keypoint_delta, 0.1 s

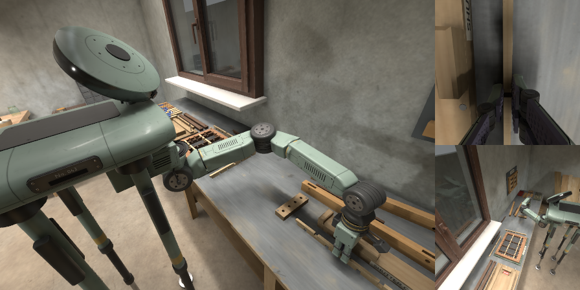R 319 655 350, 0 100 0, -82 0 -57, 9. Base. Camera 672, -6 52 85, 99 12 0

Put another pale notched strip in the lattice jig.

R500486500493500495507500505 B500500500
